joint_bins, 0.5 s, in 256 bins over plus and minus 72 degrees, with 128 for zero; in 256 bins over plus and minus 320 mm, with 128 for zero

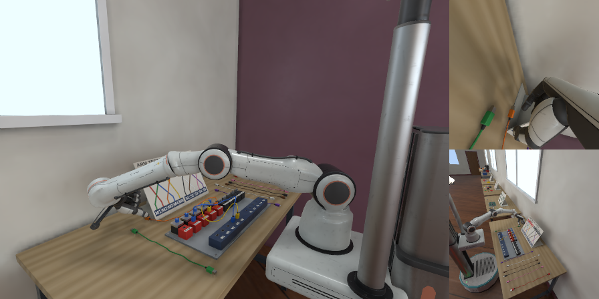R joints -27 73 40 145 -89 -108, 809 130 60, -19 -74 -65, 97 -24 -1, 25, tips 21 34 177, 21 99 178, 9 62 105, -14 57 94, -30 55 85. Torso joints 520. Base. Camera 6 700 533, 52 -83 -19, -85 -53 2

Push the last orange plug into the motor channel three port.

131 135 123 125 132 127 48 128 128 128 128 128 128 128 128 128 128 128 128 128 128 128 128 128 128 128
